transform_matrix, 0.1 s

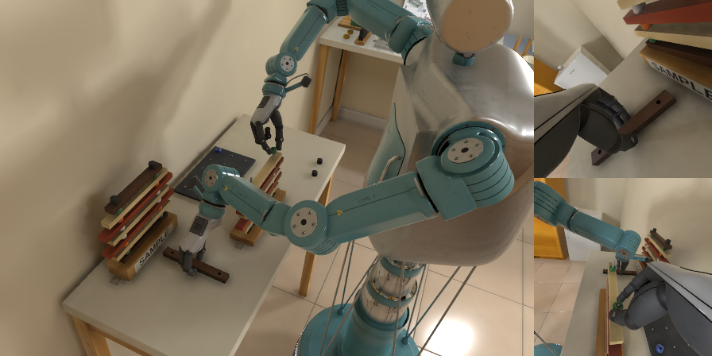R 391 -105 195, -35 36 -86, 71 70 0, 7, tips 16 30 124, 15 61 125, 7 44 69. L 547 161 19, 0 0 -100, -34 -94 0, 26, tips 15 -27 124, 21 -67 125, 4 -67 125. Camera 353 841 892, 4 -76 -65, -99 -10 6
right matrix: -0.609 0.710 -0.354 0.391 0.614 0.704 0.357 -0.105 0.503 0.000 -0.864 0.195; gripper: 0.007; thumb: 0.016 0.030 0.124; index: 0.015 0.061 0.125; middle: 0.007 0.044 0.069
left matrix: 0.941 -0.337 0.003 0.547 -0.337 -0.941 -0.002 0.161 0.003 0.001 -1.000 0.019; gripper: 0.026; thumb: 0.015 -0.027 0.124; index: 0.021 -0.067 0.125; middle: 0.004 -0.067 0.125

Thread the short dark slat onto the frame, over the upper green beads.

right matrix: -0.609 0.710 -0.353 0.391 0.614 0.704 0.357 -0.105 0.502 0.000 -0.865 0.176; gripper: 0.006; thumb: 0.016 0.030 0.125; index: 0.015 0.060 0.125; middle: 0.007 0.044 0.068
left matrix: 0.941 -0.338 0.004 0.548 -0.338 -0.941 -0.003 0.162 0.004 0.001 -1.000 0.015; gripper: 0.018; thumb: 0.015 -0.031 0.124; index: 0.021 -0.063 0.125; middle: 0.004 -0.062 0.125
